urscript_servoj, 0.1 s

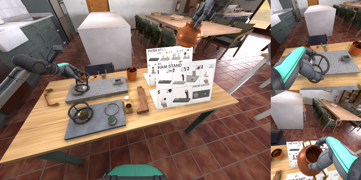R joints 107 28 -48 32 64 -79 23, 731 -318 1192, 10 41 -91, 96 -27 -2, 68, tips 14 4 125, 23 87 126, 6 87 125, -10 43 56, -22 42 51. L joints 29 57 -10 108 50 -69 62, 579 323 964, 24 -42 -88, -87 -49 0, 70, tips 15 -1 125, 24 -98 127, 6 -74 125, -10 -43 56, -22 -42 51. Torso joints 238. Base. Head 0 38. Camera 149 -6 1291, 70 0 -72, 0 -100 0
servoj([1.8697, 0.4828, -0.8408, 0.5559, 1.1115, -1.3733, 0.3997]) # right
rq_move(74) # right
set_thumb([0.014, 0.004, 0.125]) # right
set_index([0.023, 0.087, 0.126]) # right
set_middle([0.006, 0.087, 0.125]) # right
set_ring([-0.010, 0.043, 0.056]) # right
set_little([-0.022, 0.042, 0.051]) # right
servoj([0.5112, 0.9906, -0.1670, 1.8910, 0.8640, -1.2032, 1.0736]) # left
rq_move(68) # left
set_thumb([0.015, -0.001, 0.125]) # left
set_index([0.024, -0.098, 0.127]) # left
set_middle([0.006, -0.074, 0.125]) # left
set_ring([-0.010, -0.043, 0.056]) # left
set_little([-0.022, -0.042, 0.051]) # left
set_torso([0.238])
set_base([0.000, 0.000, 0.0000])
set_head([-0.0010, 0.6637])

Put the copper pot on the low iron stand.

servoj([1.8574, 0.5033, -0.8402, 0.6206, 1.1117, -1.3895, 0.4342]) # right
rq_move(112) # right
set_thumb([0.017, 0.040, 0.120]) # right
set_index([0.022, 0.069, 0.125]) # right
set_middle([0.006, 0.070, 0.122]) # right
servoj([0.4879, 1.0046, -0.1450, 1.8993, 0.8782, -1.1945, 1.0716]) # left
rq_move(107) # left
set_thumb([0.016, -0.009, 0.126]) # left
set_index([0.023, -0.097, 0.127]) # left
set_middle([0.006, -0.072, 0.125]) # left
set_ring([-0.010, -0.043, 0.055]) # left
set_base([-0.016, 0.020, 0.0318])
